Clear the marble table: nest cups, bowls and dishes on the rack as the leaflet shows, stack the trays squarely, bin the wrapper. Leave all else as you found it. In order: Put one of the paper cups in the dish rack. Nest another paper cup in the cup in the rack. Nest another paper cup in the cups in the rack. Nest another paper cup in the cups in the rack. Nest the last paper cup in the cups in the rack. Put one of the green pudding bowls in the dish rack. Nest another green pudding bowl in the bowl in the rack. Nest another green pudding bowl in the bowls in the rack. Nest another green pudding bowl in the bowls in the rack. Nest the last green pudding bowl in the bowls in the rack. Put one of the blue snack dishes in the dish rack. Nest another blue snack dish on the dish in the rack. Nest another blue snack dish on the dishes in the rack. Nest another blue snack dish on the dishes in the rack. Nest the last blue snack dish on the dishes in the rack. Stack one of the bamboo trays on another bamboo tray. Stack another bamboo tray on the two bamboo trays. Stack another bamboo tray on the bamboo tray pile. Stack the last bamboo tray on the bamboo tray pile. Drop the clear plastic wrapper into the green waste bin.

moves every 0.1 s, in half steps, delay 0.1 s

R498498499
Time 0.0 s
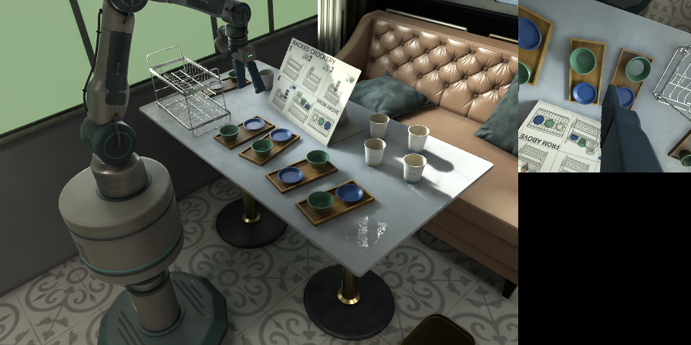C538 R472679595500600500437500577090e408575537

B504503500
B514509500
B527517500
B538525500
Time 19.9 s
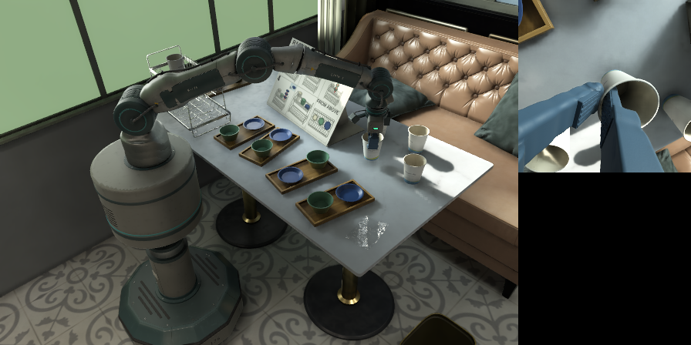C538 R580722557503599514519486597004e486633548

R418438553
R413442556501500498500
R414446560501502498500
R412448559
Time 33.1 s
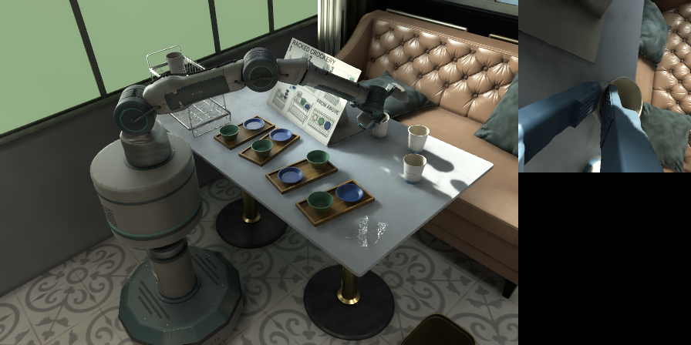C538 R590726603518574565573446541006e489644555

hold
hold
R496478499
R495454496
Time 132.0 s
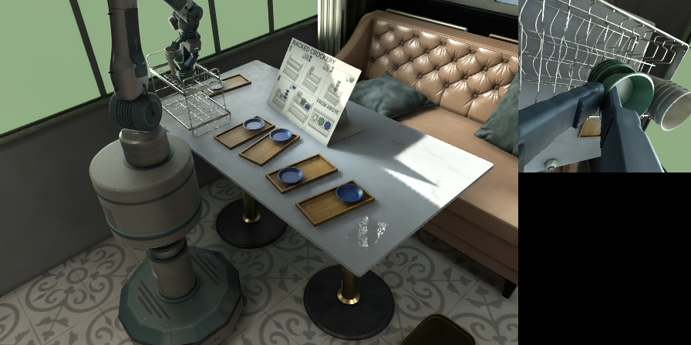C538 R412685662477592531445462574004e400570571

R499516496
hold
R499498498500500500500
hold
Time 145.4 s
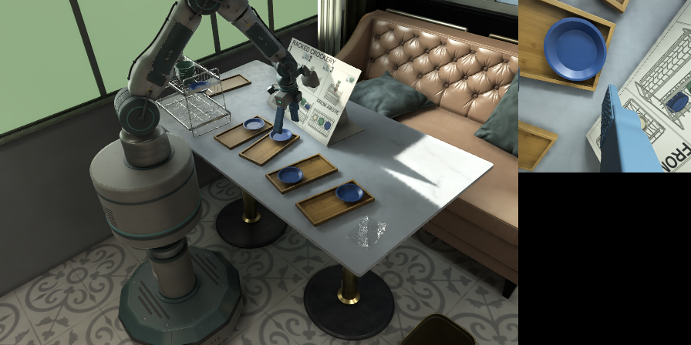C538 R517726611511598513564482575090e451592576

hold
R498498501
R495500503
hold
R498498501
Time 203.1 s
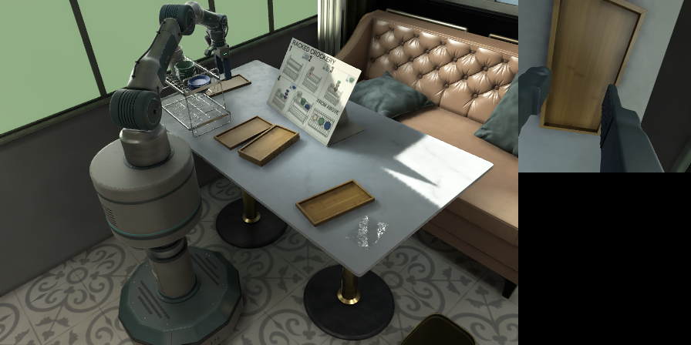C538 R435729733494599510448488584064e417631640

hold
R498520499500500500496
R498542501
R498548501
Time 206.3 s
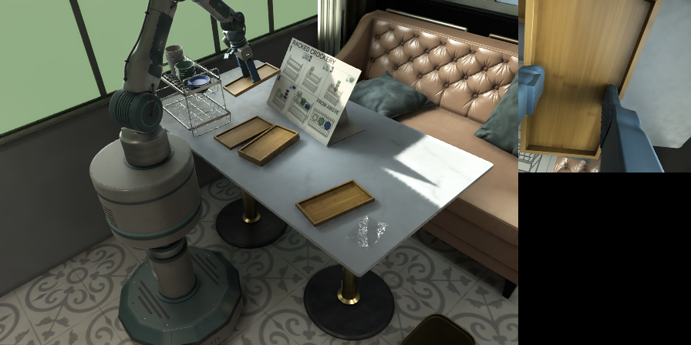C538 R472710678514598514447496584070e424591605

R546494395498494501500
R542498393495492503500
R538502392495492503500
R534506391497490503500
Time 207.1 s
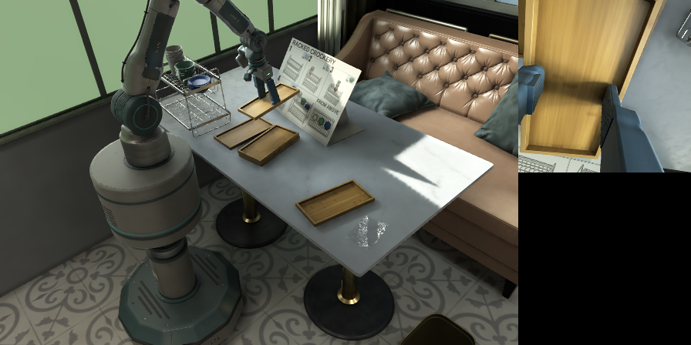C538 R488712636507599512437495577070e431582583

R501528390495486511500
R491534395494486513500
R485540402496484513500
R482540426497486512500
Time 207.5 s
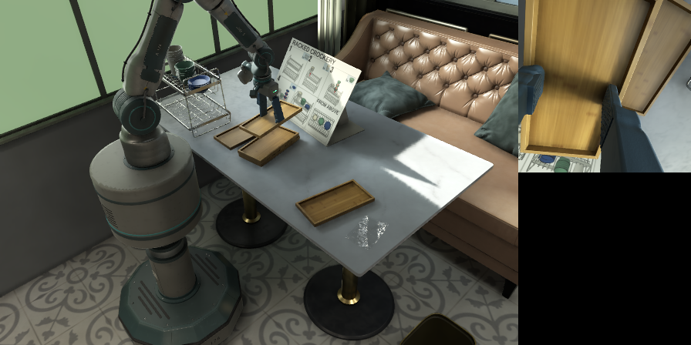C538 R488720610496599510429491569070e437582575

R485534452496490507500
R490520478
R493506494498498501500
hold
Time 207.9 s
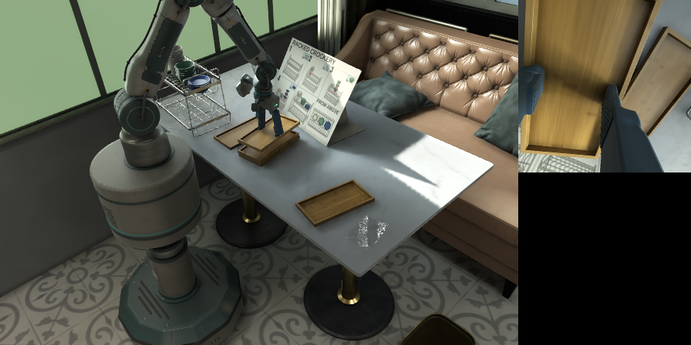C538 R486726601491599508425488565070e442585573

hold
hold
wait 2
R498496501
hold
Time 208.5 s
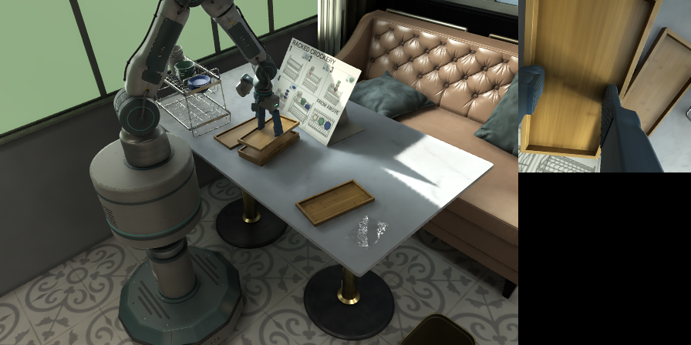C538 R486726602491599508425488565070e442585573

R498498501
hold
hold
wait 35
R497516495
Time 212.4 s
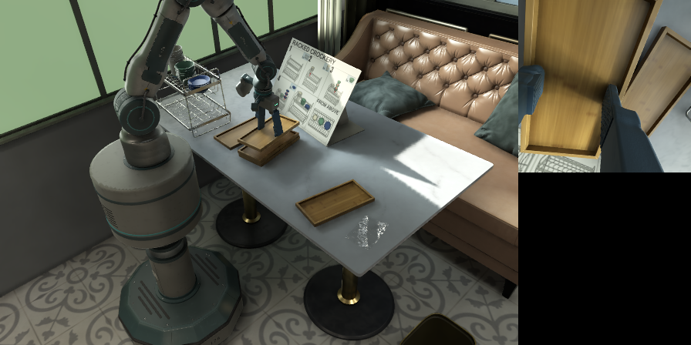C538 R486726602491599508425488565070e442585573

R497534491500502500500
R498538493
R499528498501500498495
R498514499501500498500
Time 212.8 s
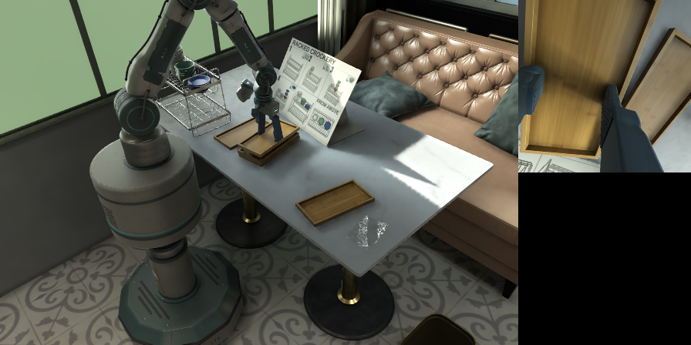C538 R486732601490599508425488565070e446588574

R496504499
hold
hold
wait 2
R498480499
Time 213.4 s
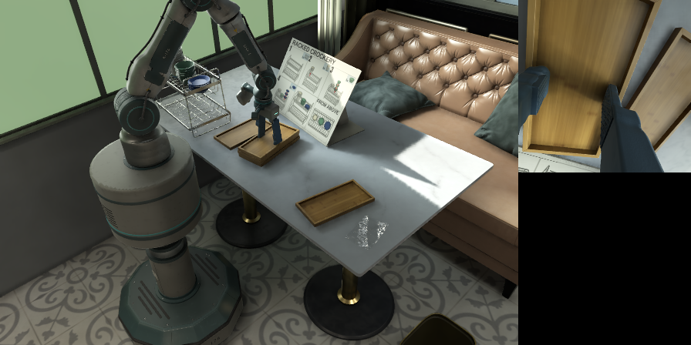C538 R486734601491599508425488565065e448589575

R501462498
R506452487500502500500
R517456472500504500500
R535470444500508500500
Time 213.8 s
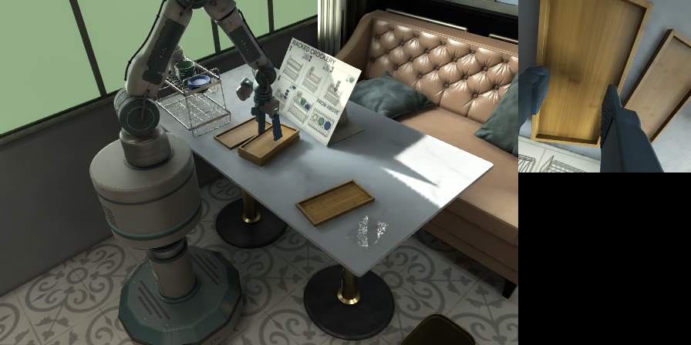C538 R486728600491599508426488566065e444586572

R550486421500510500500
R558498411500512500500
R558502409498512499500
R556502410498512499500
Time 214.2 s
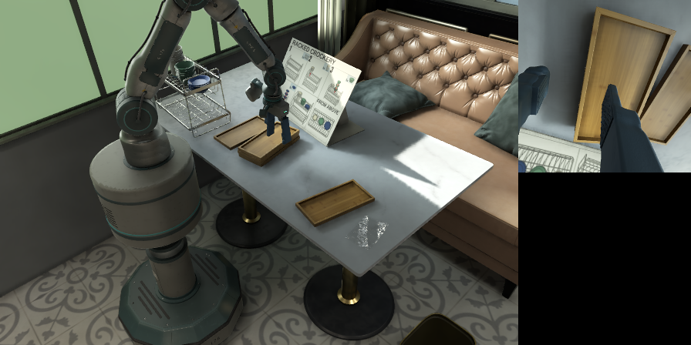C538 R495725588492599509430488570065e446585564

R556502410498512499500
R556502410498512499500
R558500409498512499500
R558498411498510499500
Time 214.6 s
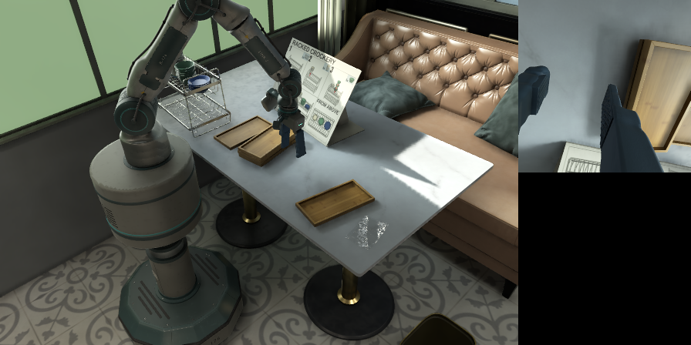C538 R509725566492599510437487577065e453589554

R558498411499510498500
R556498410499512498500
R556498410498512499500
R558498411498512499500
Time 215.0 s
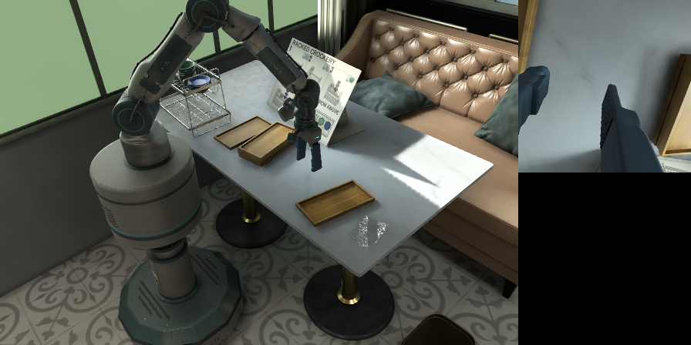C538 R521726547493599511443487581065e459594544

R557498413498512499500
R555500412498512499500
R551506417499510498500
R540514437499508498500
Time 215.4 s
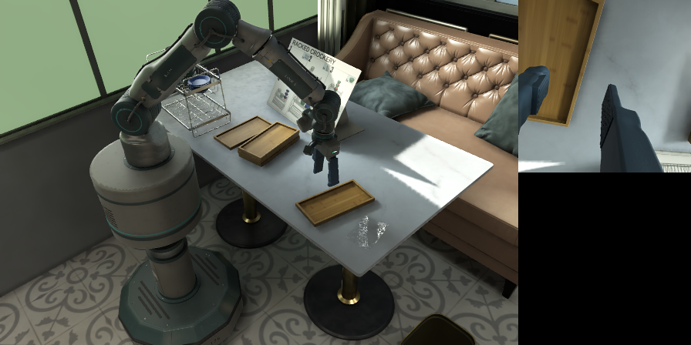C538 R534726529493599511451487586065e466602535

R524518459498506499500
R509512482498504499500
hold
hold
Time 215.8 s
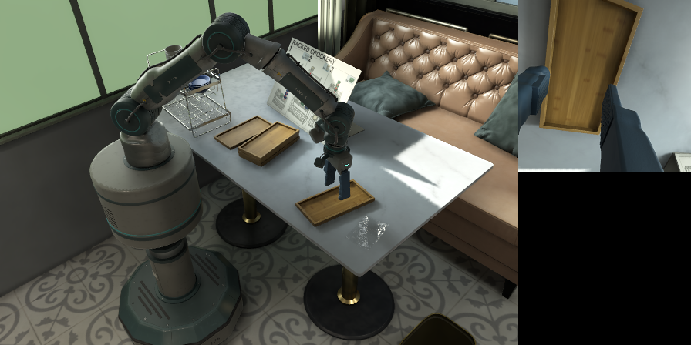C538 R541729519494599511455488588065e470609529

hold
R499522502500498500496
R499544502
R498550501
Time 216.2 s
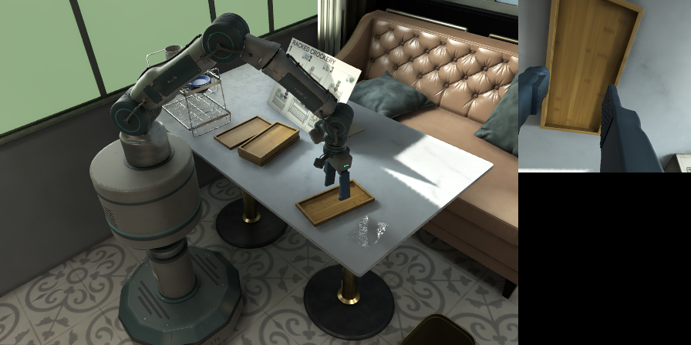C538 R541731519494599510455488588065e471609529

R498538501501498498500
R498528501
R498522501501500498515
R495514503
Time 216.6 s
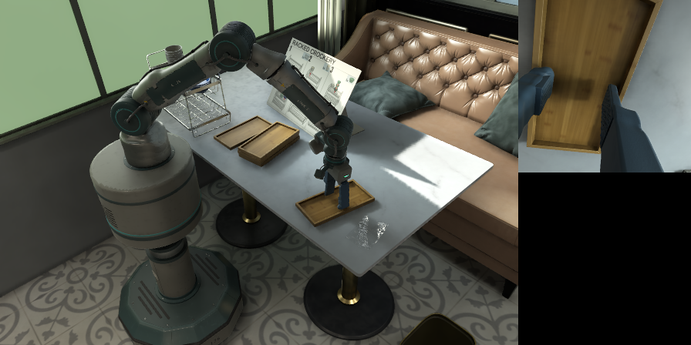C538 R541740519494599511454488588061e474614528

R494506505500500500500
hold
hold
R498502499
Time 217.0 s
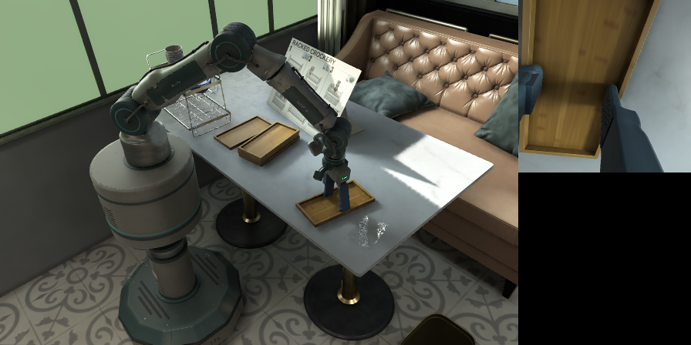C538 R540742520494599510454488588072e475615529

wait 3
R498482499
R494462505
R481446528500496500500
R461446555500492500500
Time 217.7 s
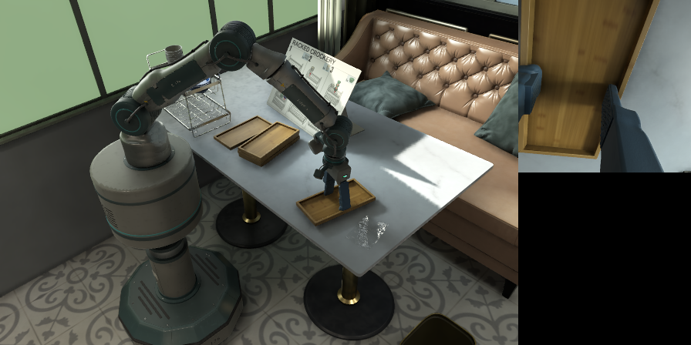C538 R540740520494599511454488588072e473613529

R448458578500488500500
R441470589500488500500
R436480596499488502500
R434480595499488502500
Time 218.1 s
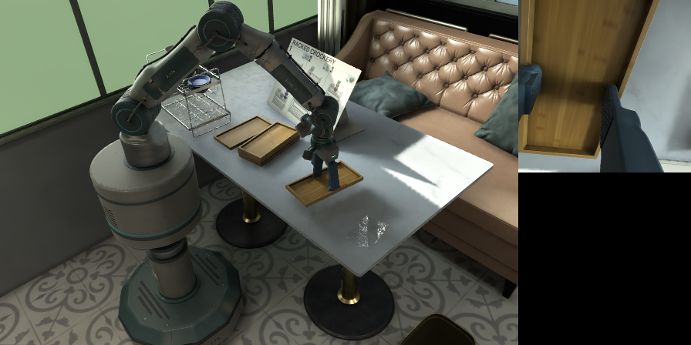C538 R531731535494599510447488584073e466601538

R434482595500488500500
R434480595502488501500
R434480595501488502500
R436480596502488501500
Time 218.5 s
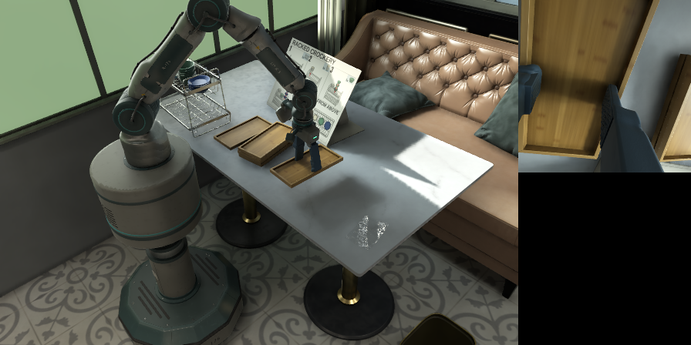C538 R517727555493599509440489579073e458593549

R434480595502488501500
R434480595502488501500
R436480596502488501500
R436480596502488501500
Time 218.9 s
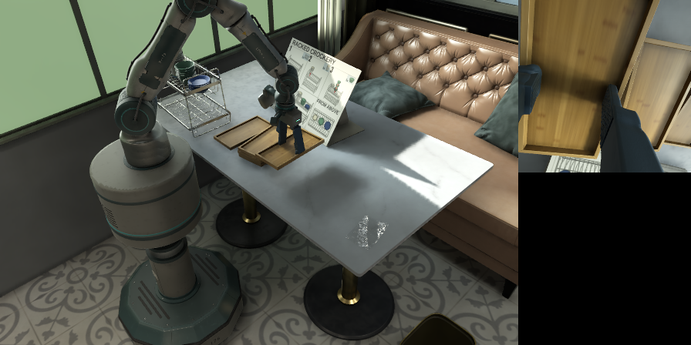C538 R503724575492599508433488574073e449586559

R436482596502488501500
R437488592502488501500
R451500573502490501500
R467510549502494501500
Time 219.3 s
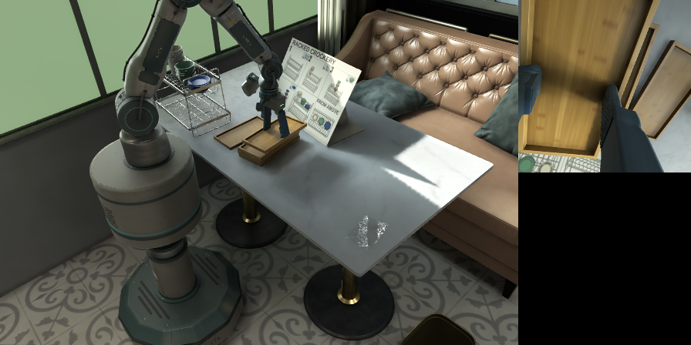C538 R490721595491599508427488567073e441583568

R485510523
hold
R498498499
hold
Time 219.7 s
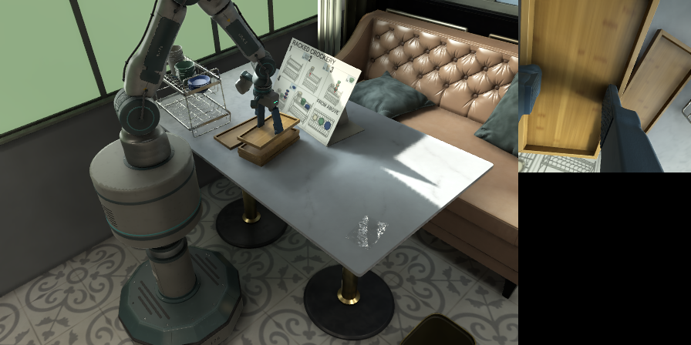C538 R486723601491599508425488565073e440583571

R498500499
R500518500
R500534500
R500536500
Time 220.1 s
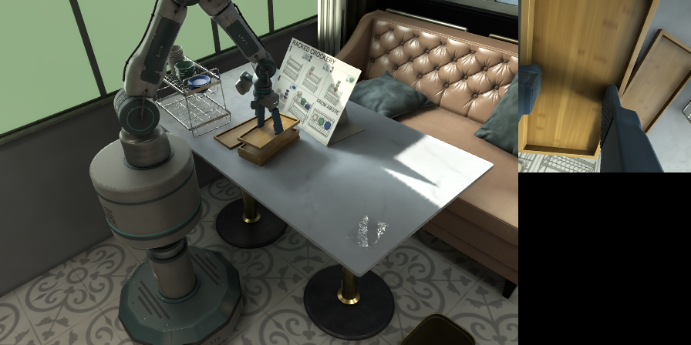C538 R486725601491599508425487565073e441584572

R498528499501500498495
R498514499
R496504499
R498500501
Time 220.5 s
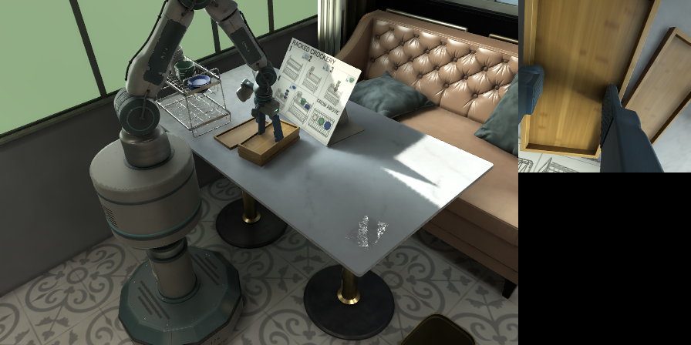C538 R486731601492599508425489566068e445587574

hold
hold
hold
hold
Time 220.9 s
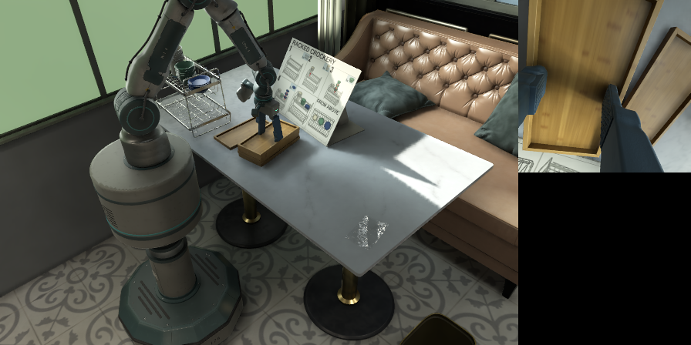C538 R486731601491599508425488565068e445587574

R498478499
R498460501500498500500
R492452506501490498500
R486456513501482498500
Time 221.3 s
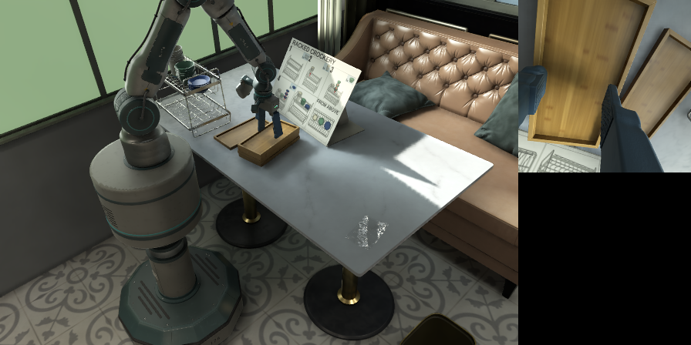C538 R486726601491599508424488564068e443585573

R476468526499472496500
R468480537499466496500
R469488535501470496500
R478490525501478498500
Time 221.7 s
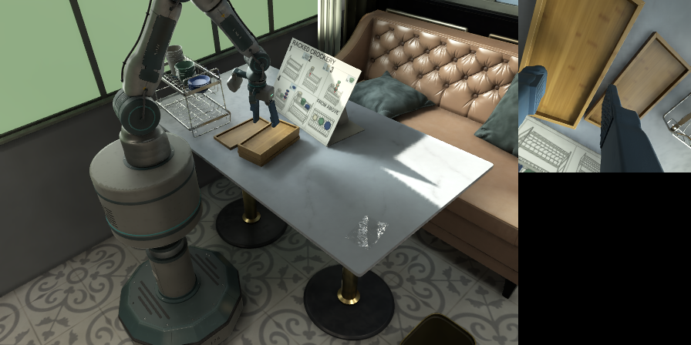C538 R482721606493599507414490550068e436581573

R488494513500488500500
R494496505
hold
hold
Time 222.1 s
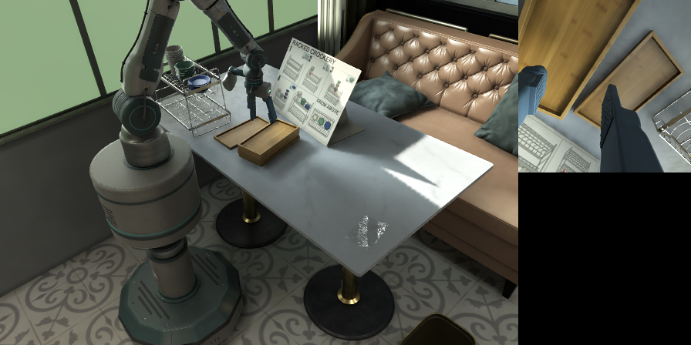C538 R479720610493600506409491540068e434581575

hold
hold
B500494500
B500485500
B500473500
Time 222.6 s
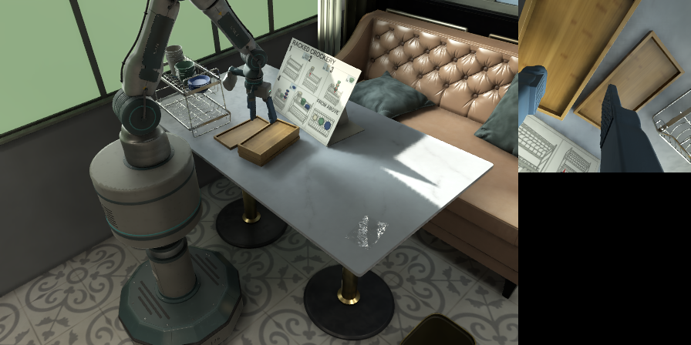C538 R479719609493600506409491541068e434581574

B500463499
B500453499
B500445499
B500439499
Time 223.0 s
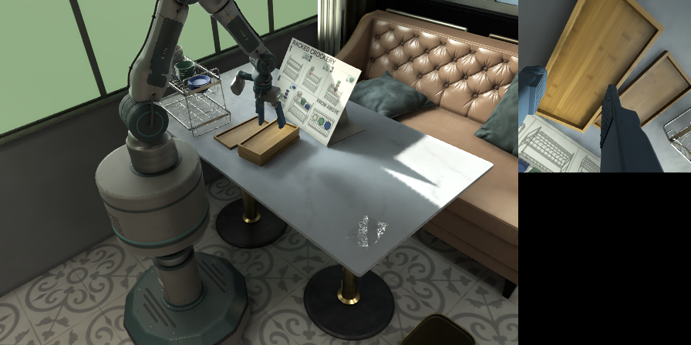C538 R488719598493600506409491541068e444581563

B500435499
B499432499
B499431499
B500432499
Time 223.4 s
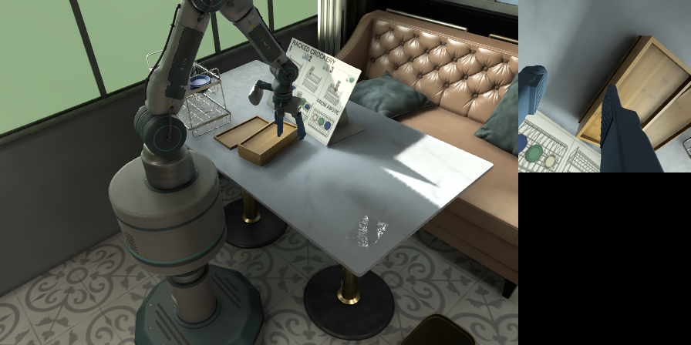C538 R506720576493600506409491541068e461581542

B500436499
B500441499
B500448499
B500456499
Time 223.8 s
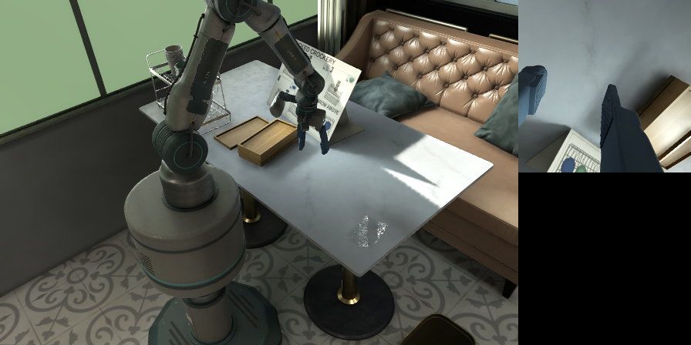C538 R523720554492600506409490541068e478581520

B500466499
B500477499
B500488500
hold
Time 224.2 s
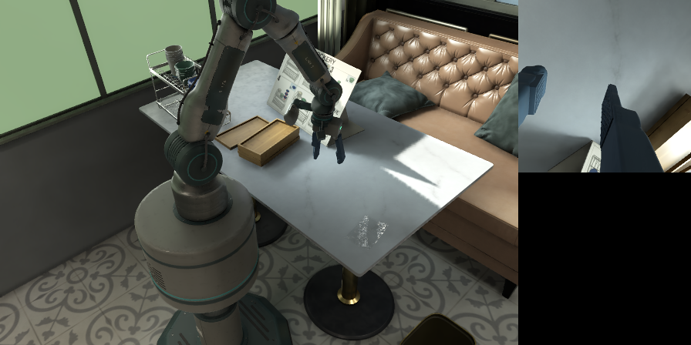C538 R532719543492600506409490541068e487581508

hold
hold
hold
R491496508501492498500
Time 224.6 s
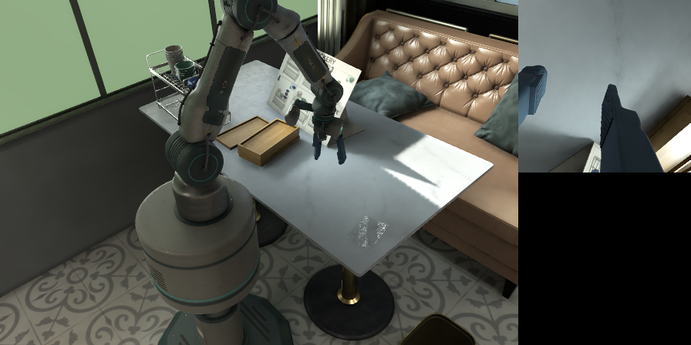C538 R533719542493600506409491541068e488581507

R482494518501482498500
R473494529501472496500
R469494535499464496500
R466494538499462496500
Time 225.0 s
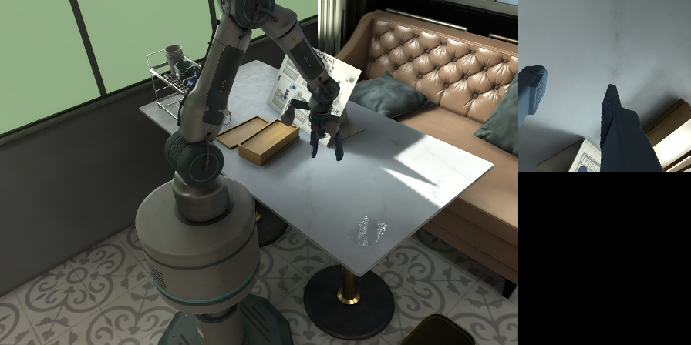C538 R530719545493600506405492530068e486580509

R468494538501462496496
R468496538501462496500
R468496538501462498500
R466496538499462498500
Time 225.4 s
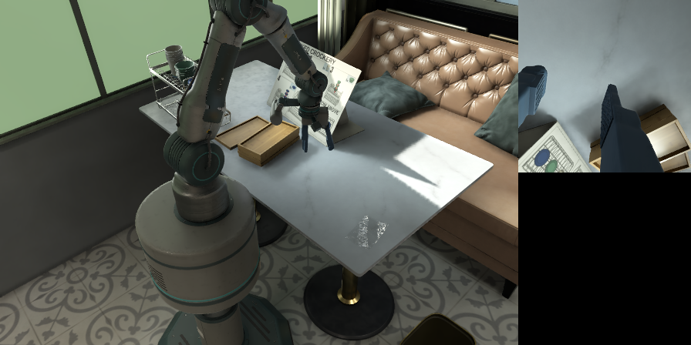C538 R524718553495600504400495503066e482580513

R466496538499462498500
R466496538501462498500
R466498536501462498500
R466498536501462498500
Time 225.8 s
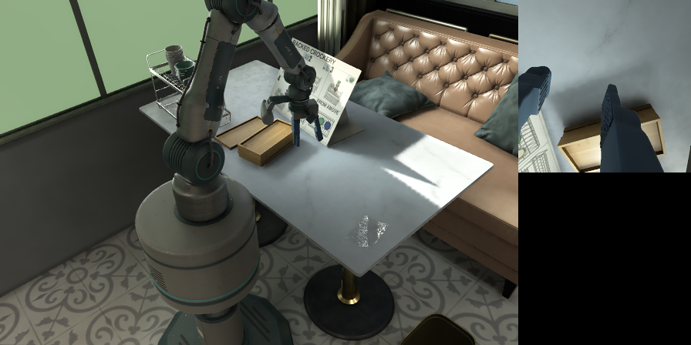C538 R517718562497600502403497474064e478580517

R466498538499462498500
R468498537499462498500
R468498537501462498500
R468498537501462498500
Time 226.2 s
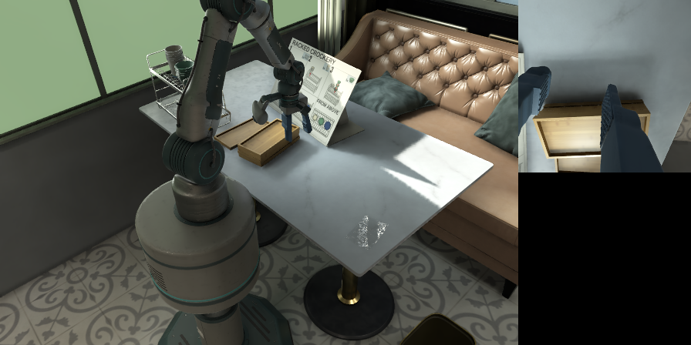C538 R510718570498600500415498448064e475580521

R466498536499462498500
R466498536498462499500
R466498538498462499500
R468500537498462499500
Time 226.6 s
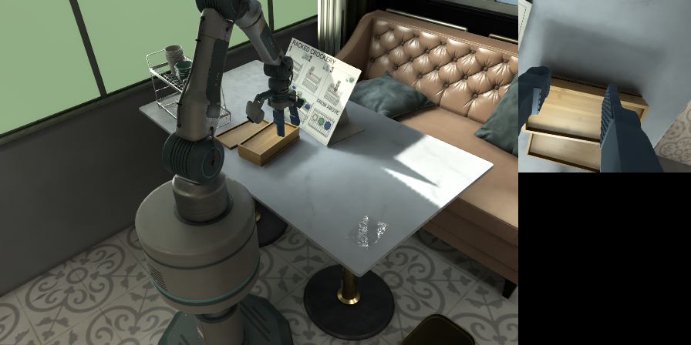C538 R503718578500600499433499426064e472581526

R468500537498462499500
R468500537498462499500
R466500536498462499500
R466500536498462499500
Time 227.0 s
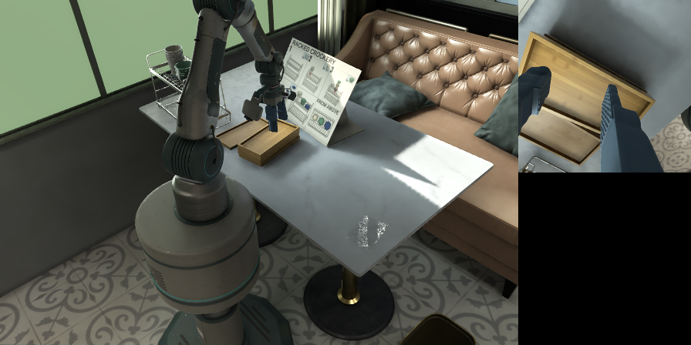C538 R497718585501600497453498412064e469583531

R468502537498462499500
R468502537498462499500
R469502535498462499500
R469502535498462499500
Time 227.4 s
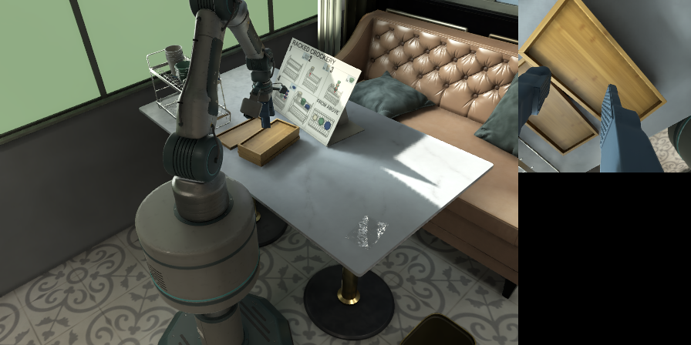C538 R489719594503600495483496402064e465586537

R469504535498462501500
R466506536498462501500
R468506537498462501500
R469506535496462501500
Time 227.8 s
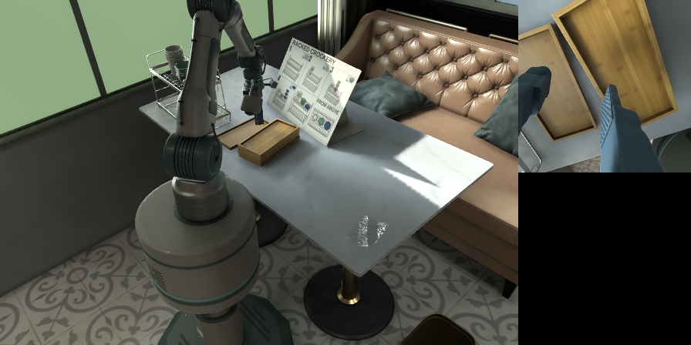C538 R482721602504600494511493401064e462589542

R469508535496462501500
R469510535498462501500
R469514535498462501500
R472518531498462501500
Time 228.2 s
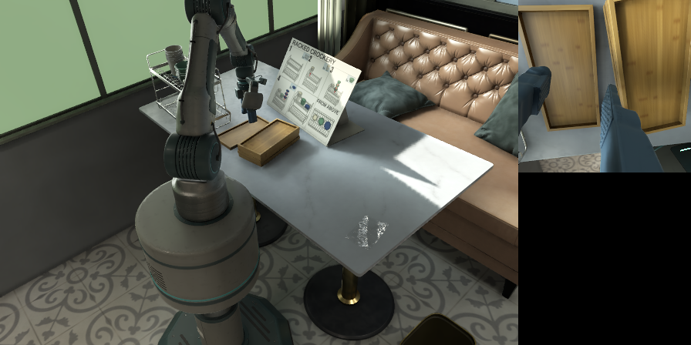C538 R477723609506599492536490407064e459593548

R475522528496464501500
R482522518498472501500
R490520507499480502500
R498510501500488500500
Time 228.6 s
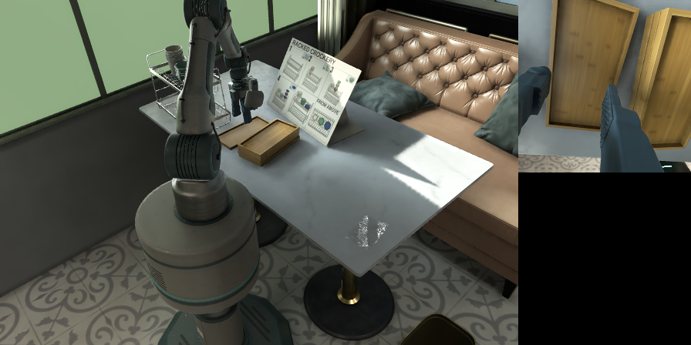C538 R471728616507599490561488422064e456598554

hold
hold
hold
hold
hold
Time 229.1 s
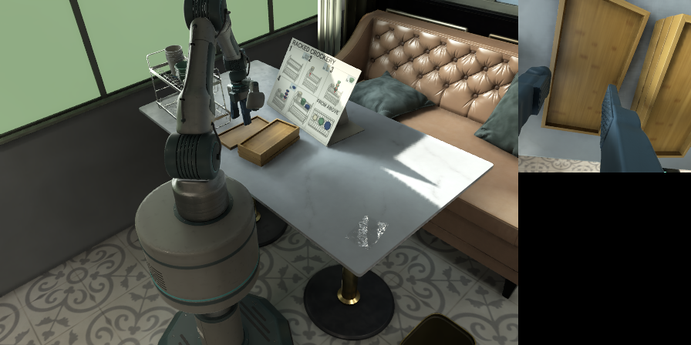C538 R470729617508599490565488425064e456599555

R502496494
hold
hold
hold
R502522494500502500496
